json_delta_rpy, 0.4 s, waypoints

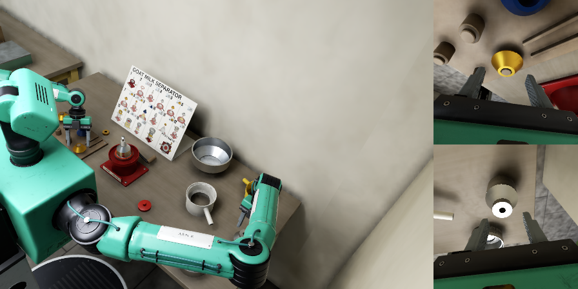R 529 -487 109, -27 -1 -96, 3 -100 0, 58. L 396 341 48, -30 -30 -90, 72 -70 0, 71. Base. Camera -201 -720 1171, 63 38 -67, 62 -77 15

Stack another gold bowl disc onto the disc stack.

{"right": {"position": {"x": -0.2, "y": 0.2, "z": 0.2}}, "left": {"position": {"x": 0.0, "y": 0.2, "z": -23.2}, "rotation": {"roll": 0.0, "pitch": -0.1, "yaw": 0.1}}, "base": {"forward": 0.0, "left": -0.1, "turn_left": 0.0}}
